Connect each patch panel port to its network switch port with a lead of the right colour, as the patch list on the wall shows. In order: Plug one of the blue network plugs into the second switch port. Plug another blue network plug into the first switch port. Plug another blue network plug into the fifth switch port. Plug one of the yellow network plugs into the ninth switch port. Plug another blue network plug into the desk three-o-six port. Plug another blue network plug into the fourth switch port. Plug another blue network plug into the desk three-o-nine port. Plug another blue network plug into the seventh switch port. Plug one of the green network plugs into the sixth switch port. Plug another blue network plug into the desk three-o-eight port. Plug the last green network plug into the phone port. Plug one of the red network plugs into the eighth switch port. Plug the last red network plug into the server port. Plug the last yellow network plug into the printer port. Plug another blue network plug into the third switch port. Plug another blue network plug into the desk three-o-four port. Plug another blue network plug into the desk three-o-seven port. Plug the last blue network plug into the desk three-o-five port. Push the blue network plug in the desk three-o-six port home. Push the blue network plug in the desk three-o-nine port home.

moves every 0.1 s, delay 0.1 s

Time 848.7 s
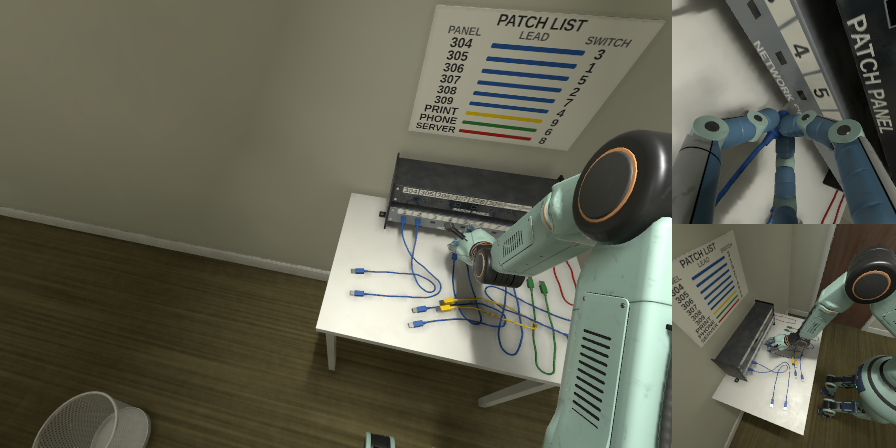C552 R586671370516565575592462513005t500487645i503502641m488508645e567549293

hold
hold
hold
hold
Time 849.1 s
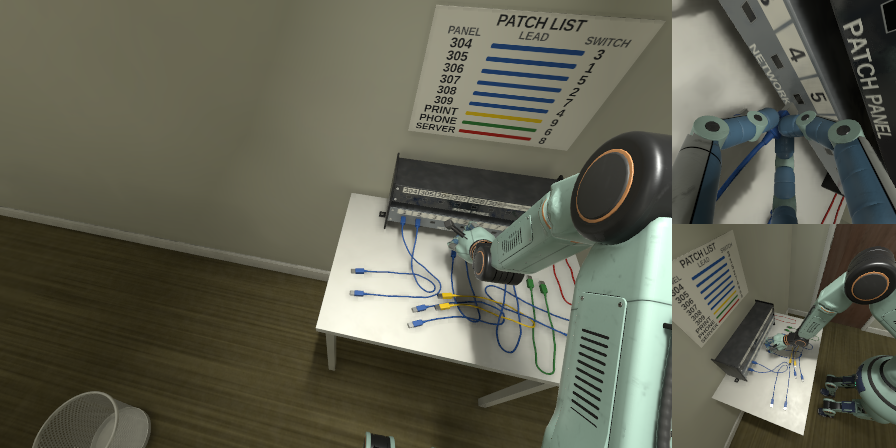C552 R586671370516565575591462513005t500486645i503502641m488508645e567549293

hold
Rt500510495i500499500m509488493
R500500501
R501500505499501501500
R502500508497502503500
R501500507
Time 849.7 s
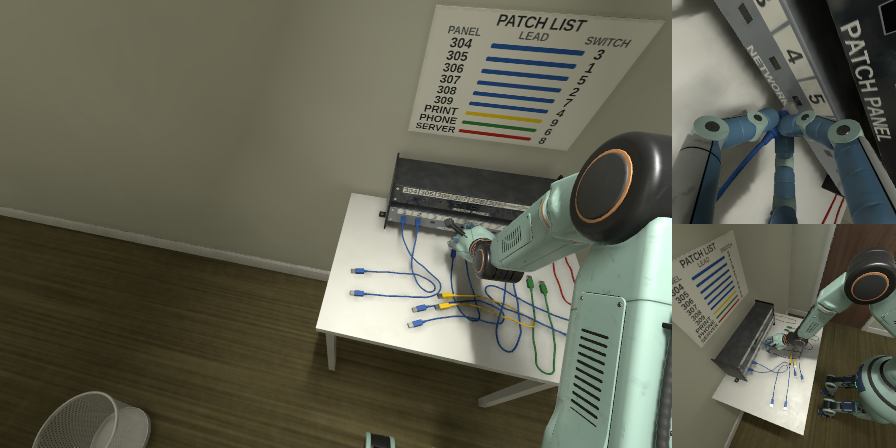C552 R587671372516566573592464513005t500486645i503502641m488508645e567549294

R501500505m508487493
R501500504
R501500504
R501500503t500511494i500501500
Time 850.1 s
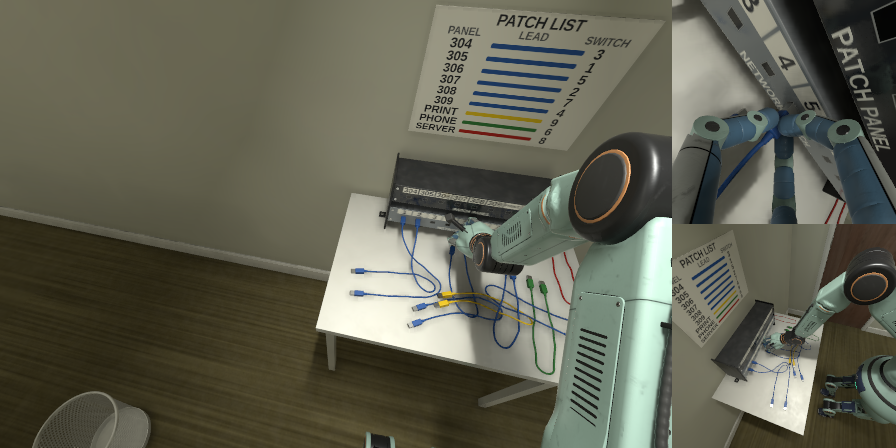C552 R587671374516567573593465513005t500486645i503501641m487507645e567550294

Ri499500500m510487493
Rt499513493i497499498m512485491
Rt499514492i495497497m514484489
Rt499515491i495497496m515484488
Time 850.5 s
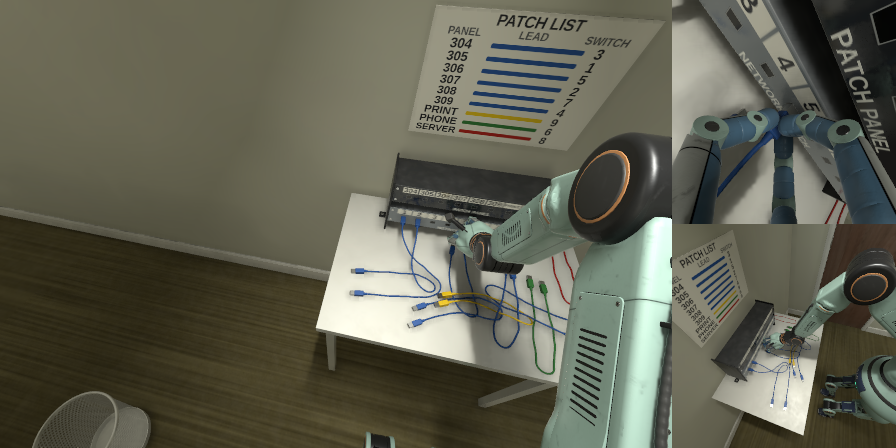C552 R587671374515567573593465513005t500486645i503501641m487507645e567550294

Rt499515491
R500500502
R501500503
R501500505t499515492i497498498m515483488
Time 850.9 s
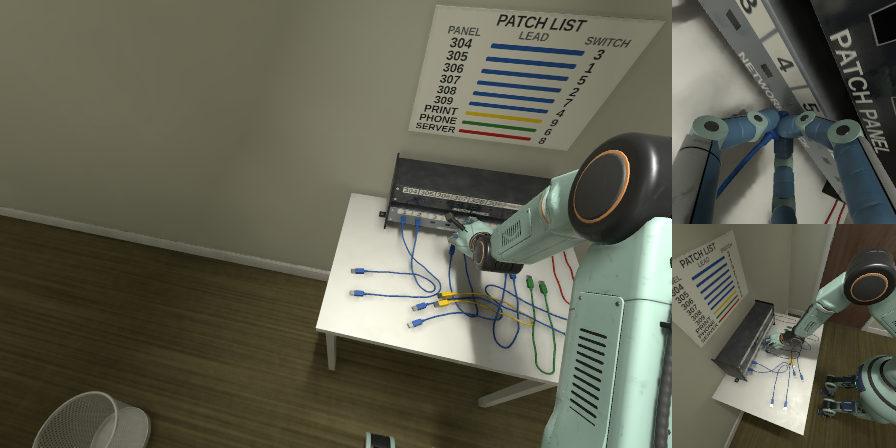C552 R587671374515567573593465513004t500487645i502501640m487507645e567550294

R501500506
R501500506
R501501504
Rt499515492i498498500
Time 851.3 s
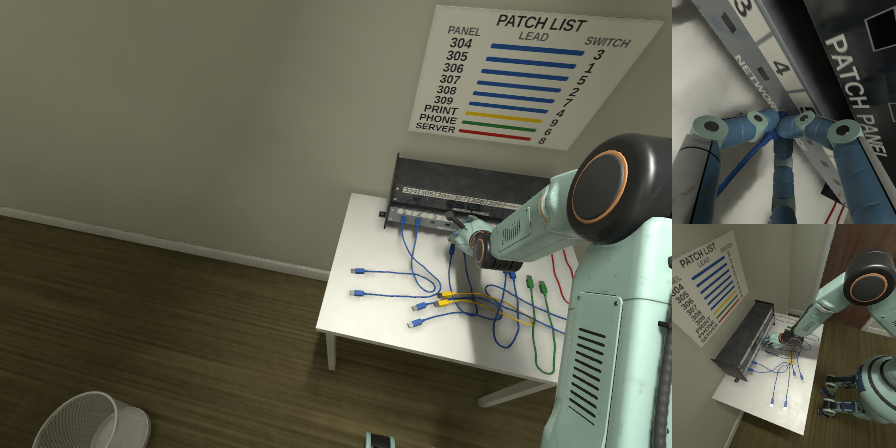C552 R587671375516567573593465513004t500487645i502501639m487507645e567550294

hold
hold
hold
Rt499516491i499499500
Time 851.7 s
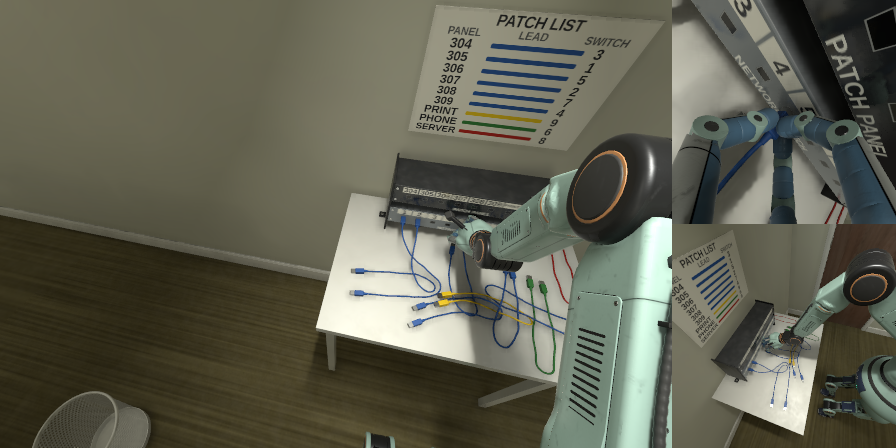C552 R587671375515567573593465513004t500486645i502500640m487506645e567550294

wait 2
R501501502t499508496m509492495
R501501501t500499500i499500500m501500500
R500500500t500498500i502501500m498501500
R500499498t500498500
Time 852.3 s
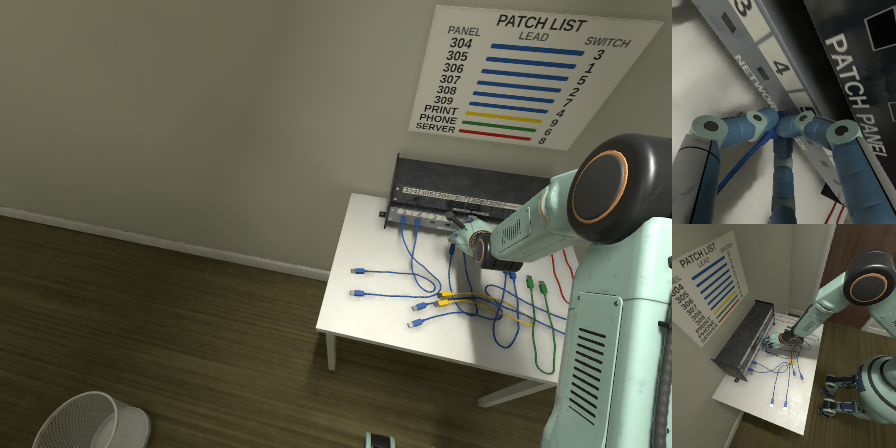C552 R587671375516567573593465513006t500485645i502500640m486507646e567550294

R499497493
R498497488m499500500
R498499487
R499501488i505503502
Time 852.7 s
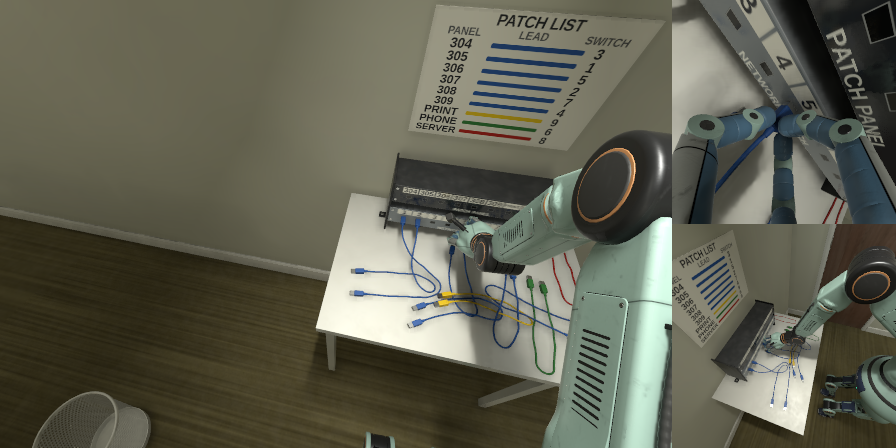C552 R587670371516567573593465513009t500483645i504501640m485508645e567548293

R499502493t500499501i509505504m499501501
R500501497t500498501i510506505
Rt500498501i509506504m499502501
R500500500i506504503
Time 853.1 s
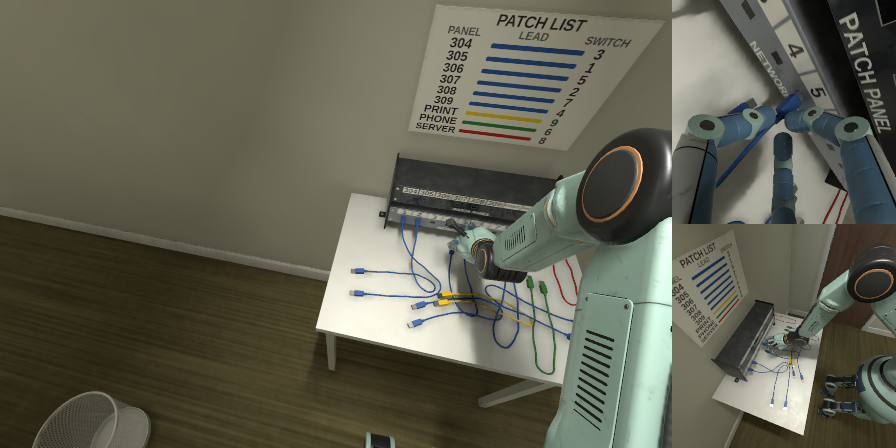C552 R587671369516567573593465513017t500482646i512506644m484508646e567548292

Rt500499500
Ri502501501
Rt500504500i497498501m504498500
R500501499
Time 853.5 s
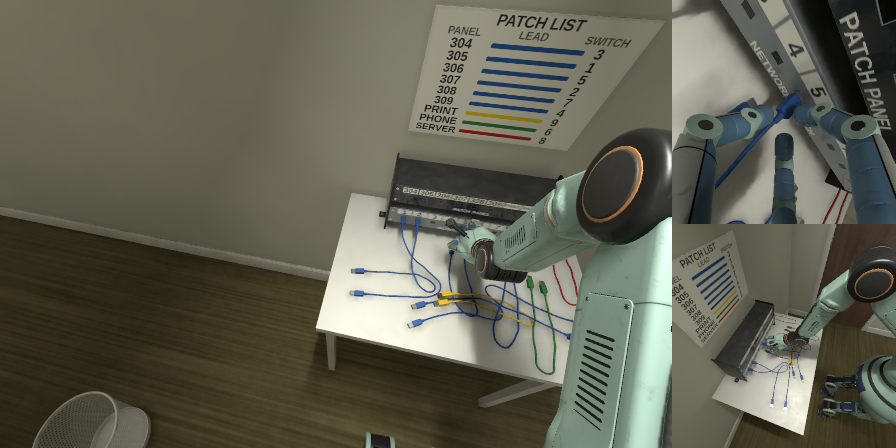C552 R587671369516567573593465513021t500482646i516509646m484509647e567548292

R500502498m504497500
Rt500504500i495497500m504497500
Rt500504500m504498500
R500500501t500506497i491495495m509495495
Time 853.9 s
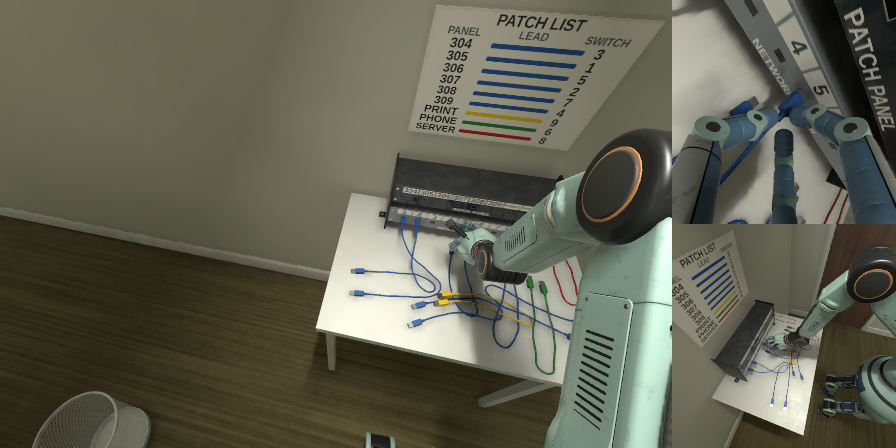C552 R587671368516567573593465513010t500487646i511506647m489506647e567548293

R500500503t500502501i498499500m502499500
R501500506t500506497i490495495m509495495
R502499509t500511494i485491490m515492490
R503499511t500499501i502502501m498501501
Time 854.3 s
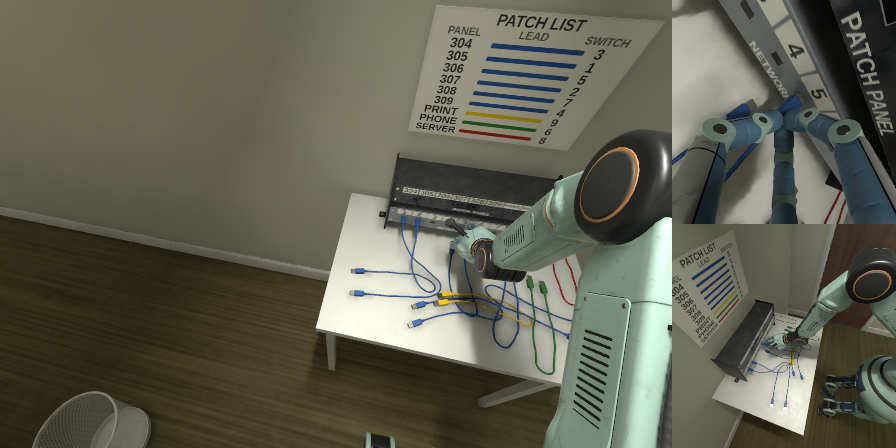C552 R587671370516567573593465513000t500492645i506503645m493503645e567549293

R503498512m497502502
R504498513t500497502i502502502
R504499513t500502499i496498498m503500499
Rt500505498i494496497m506497497
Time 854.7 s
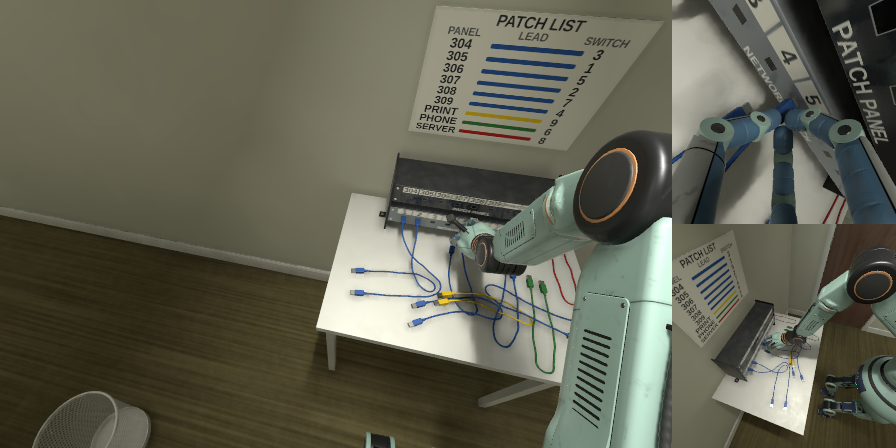C552 R588671373515568572593465514005t500488646i507505646m491505646e568549294

Rt500505498
hold
hold
R502500505t500504499i498500499m503499498
R501500501t500499500i503503501m498502500
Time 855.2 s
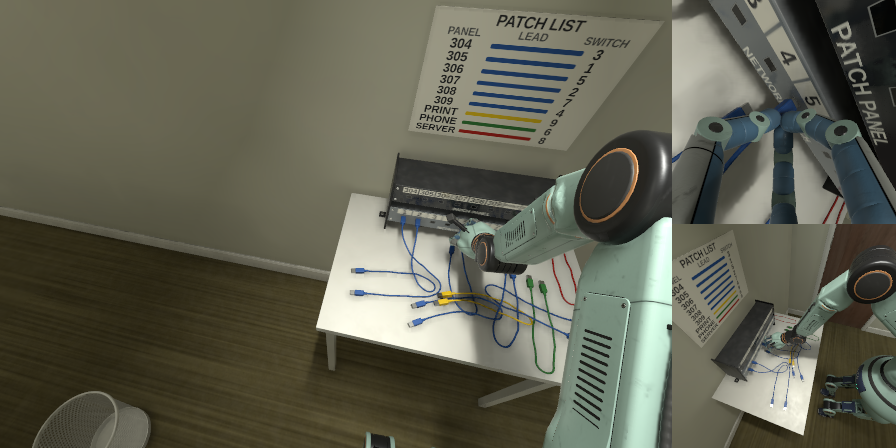C552 R587671373515568572593465514002t500488646i505502645m492504645e568548294

R499500500t500494501i510506502m492505501
R499499500t500492501i511507502m491506502
R499498498t500491501
R499498495m496503501
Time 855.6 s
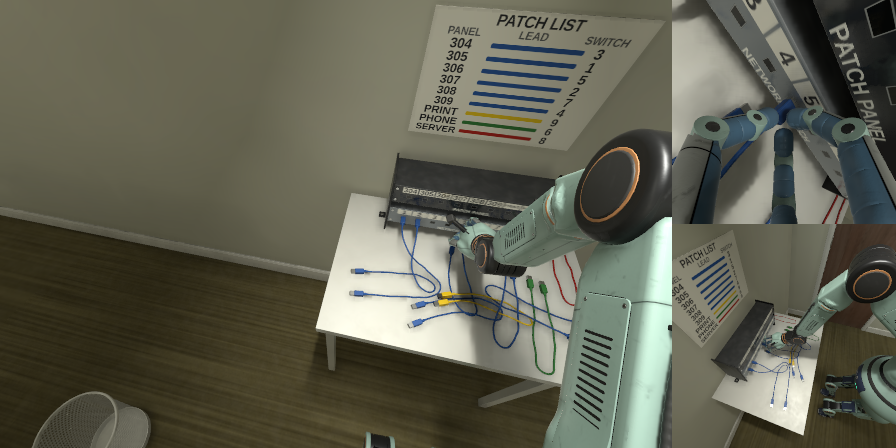C552 R587670371515567573593465513018t500482647i514508646m486508646e567548293

R499500493t500499500
R499503493
R500503496
hold
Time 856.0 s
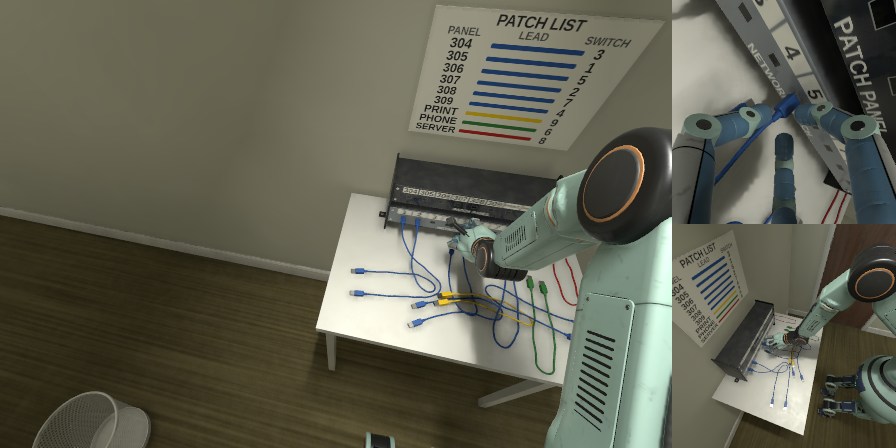C552 R587670369516567573593465513024t500480647i517510647m483510647e567548292

hold
hold
hold
hold
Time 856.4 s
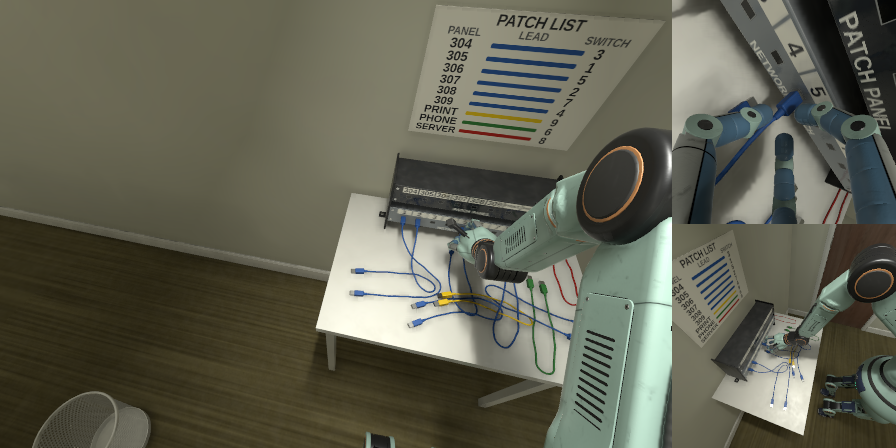C552 R587671369516567573593465513024t500480647i517510647m483510647e567548292

R500501499t500505500i495497500m505497500
R499502498
Rt500505500i495497500
Rt500505500i495498500m505497500
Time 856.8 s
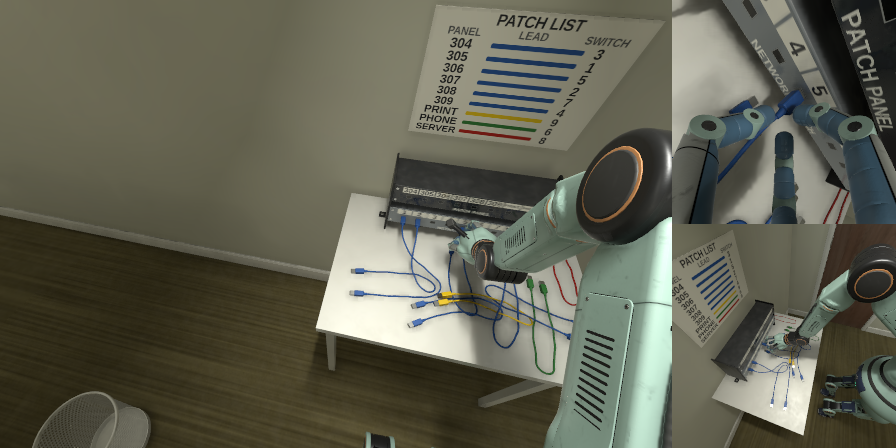C552 R586671368516567573593465513015t500484647i513507647m487508647e567548292

R501500501t500503499i495497498m505497498
R501500503t500511494i485492491m515491491
R501500506t500504498i495497497m505497497
R502499510t500508496i490494494m510494494
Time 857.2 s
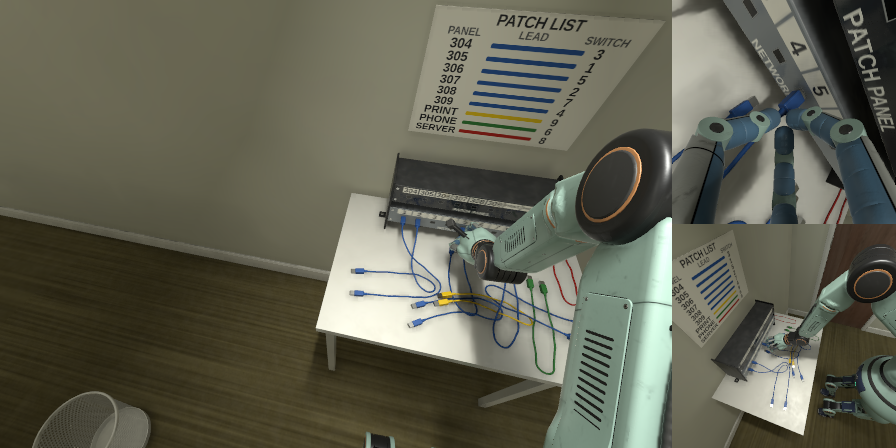C552 R587671369516567573593465513000t500491644i506503644m494503644e567548293

R503499513t500510496i487493492m513493492
R504499514t500511495i485492491m515492491
R504498514t500508496i490495494m512494493
R504500512t500504498i496498498m507497497
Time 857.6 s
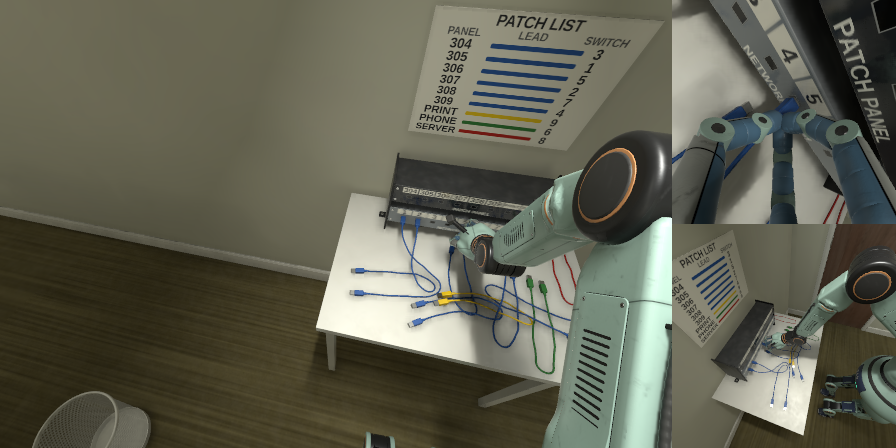C552 R588671373515568572593465513000t500490645i504502644m493503645e567549294

Rt500503499i498500499m505499498
hold
hold
hold
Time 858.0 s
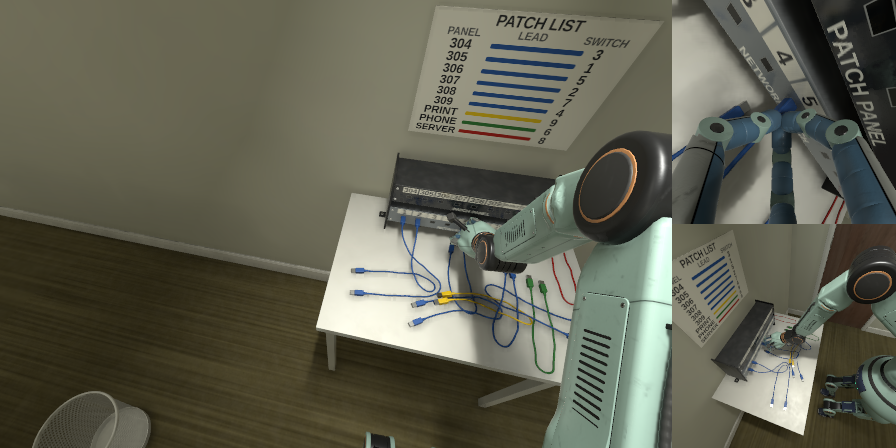C552 R588671373515568572593465514001t500489645i505502644m492502645e568549294

hold
R502499506t500502499i499500499m504500498
R501498501t500498500i504503501m498503500
R499496495t500492501i510507502m492507501
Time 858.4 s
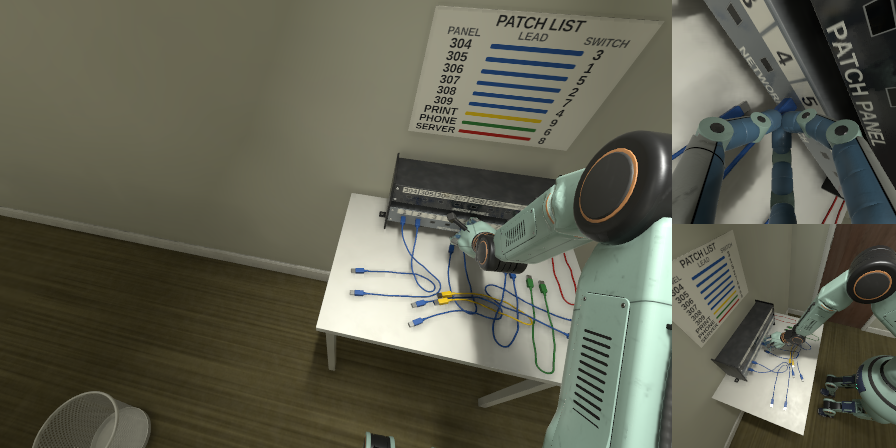C552 R588670373515568572593465513001t500489645i506502644m492502645e567548293

R498493488t500491501i511507502m490507502
R499486479t500492501i509506502
R504482473i505503501
R517492471499499500500
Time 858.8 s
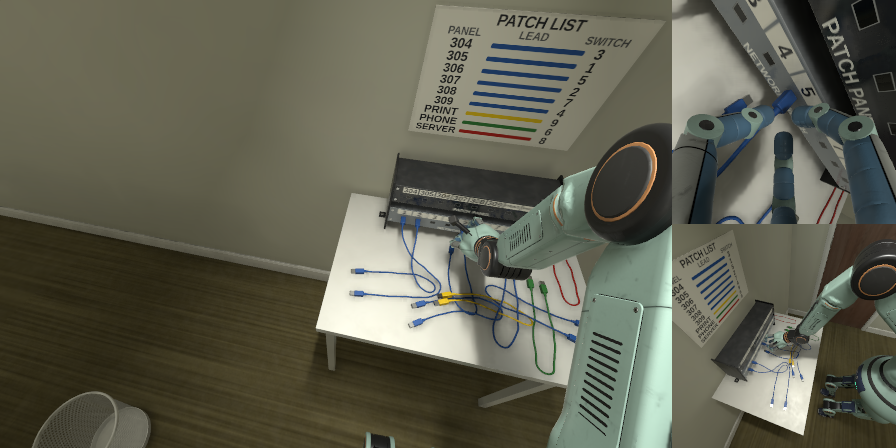C552 R588666366516567573593465513023t500480646i516509646m483509646e567542288

R530507470498498500500m499501500
R536514471498497500500
R537516472498497500500
R537517472498498499500
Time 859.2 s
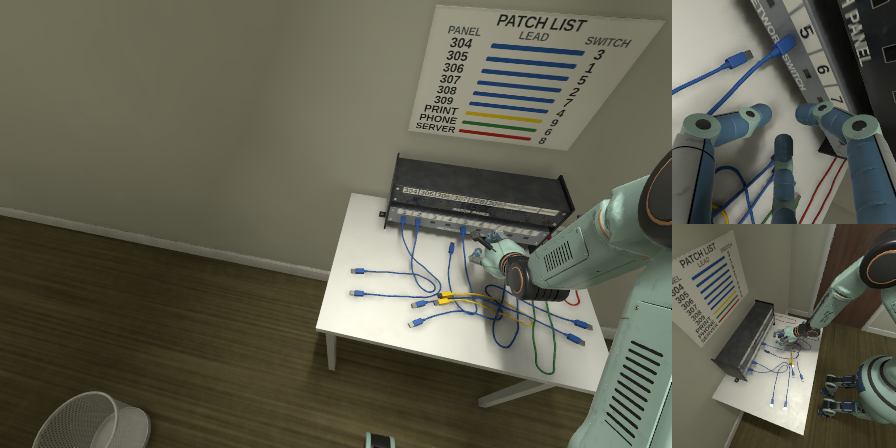C552 R600668353513568572592465517025t500479646i517510647m482510646e578543284

R536517472498498499500
R534516473499498500500
R532515475499498500500
R526513480499498500500
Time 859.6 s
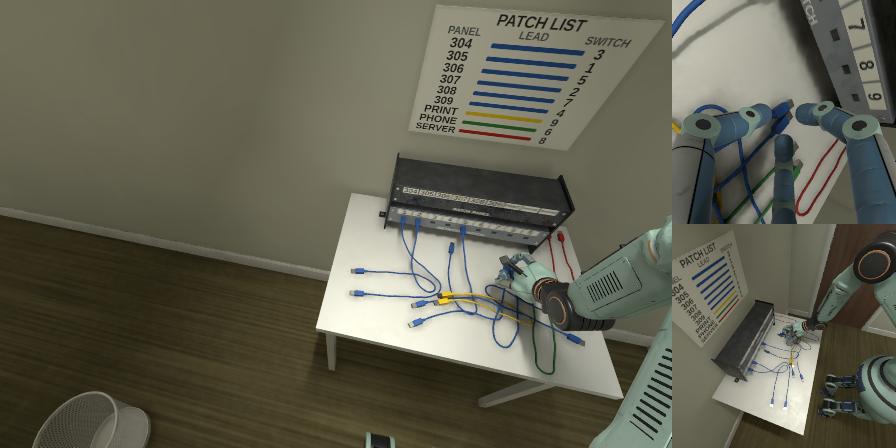C552 R615675341511570571591465520025t500479646i518510647m482510646e591548281

R518509487499499499500
R509504493
R503501498
hold
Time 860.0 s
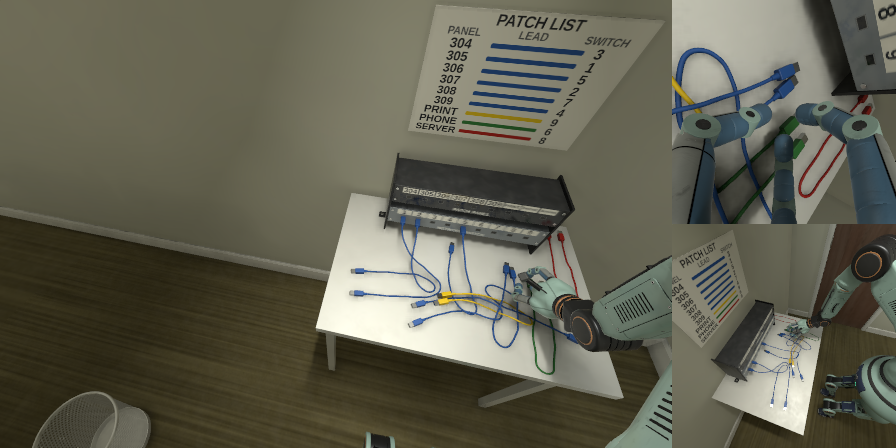C552 R622678336511570570591464522025t500479646i518510647m482510646e595550279

hold
R500507507500502500500
R500514514500504500500
R500517515500504500500
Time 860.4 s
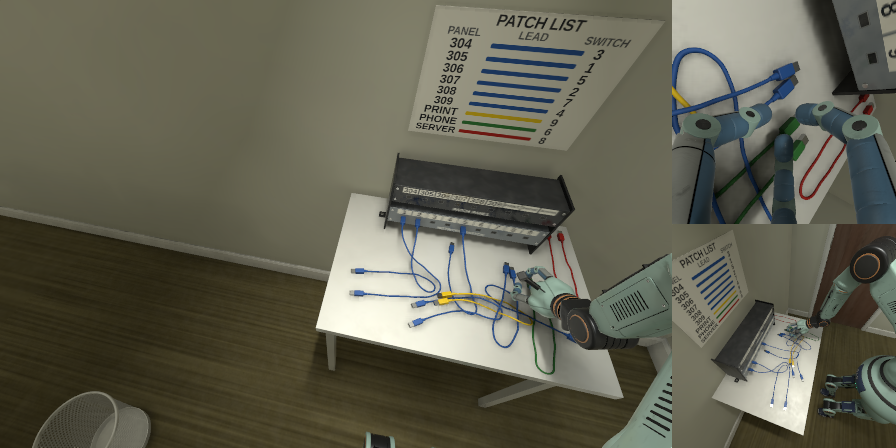C552 R622682339513570570591464519025t500479646i518510647m482510646e595553282

R501516512500503500500
R501511511
R501506512
R501502512
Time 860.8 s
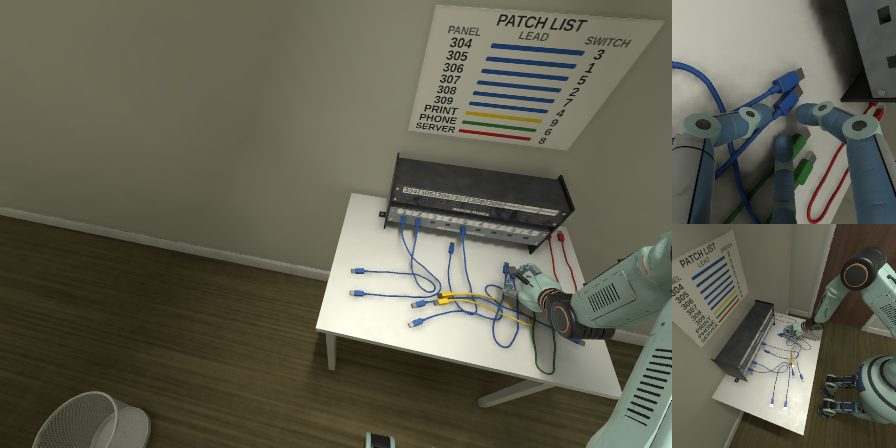C552 R622687344514571569592464517025t500479646i518510647m482510646e595558286

R501501512
R501502511
R501504508
R501503504
